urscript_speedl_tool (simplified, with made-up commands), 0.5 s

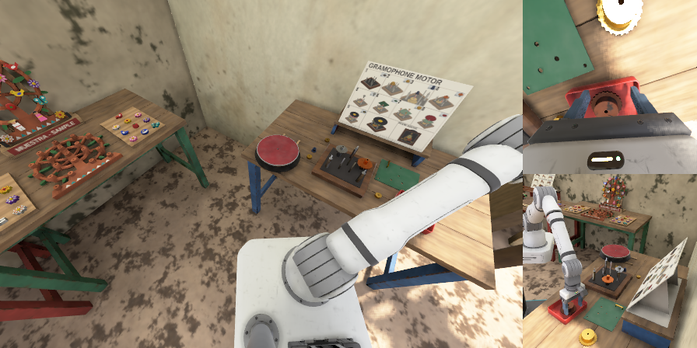R 715 673 349, 2 100 1, 65 -1 -76, 74. Base. Camera 740, 0 81 58, 100 0 0

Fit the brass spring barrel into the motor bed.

speedl(in_tool([0.202, 0.044, 0.022, -0.02, 0.11, 0.38]), a=5)
rq_move(84)
set_base([0.000, 0.000, 0.000])
